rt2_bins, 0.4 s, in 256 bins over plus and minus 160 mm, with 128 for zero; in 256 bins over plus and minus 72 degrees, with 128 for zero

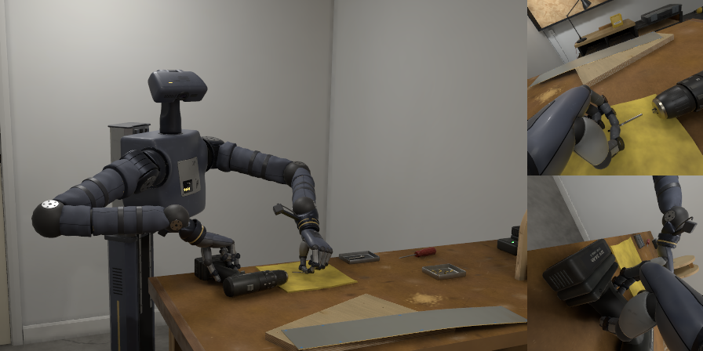R 390 -272 29, 36 3 -93, 33 93 16, 40, tips 16 19 124, 25 73 125, 7 73 125, -10 43 56, -22 42 51. L 589 -162 20, -4 -39 -92, -79 57 -21, 0, tips 18 -38 106, 20 -51 108, 6 -44 65, -10 -42 58, -22 -41 53. Camera 1151 -1770 612, -39 90 -18, 92 40 2

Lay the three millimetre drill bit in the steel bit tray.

0 128 128 128 128 128 128 190 128 128 128 128 128 128 128 128 128 128 128 128 128 128 128 134 136 144 128 128 128 255 128 128 128 128 128 128 128 128 128 128 128 128 128 128 128
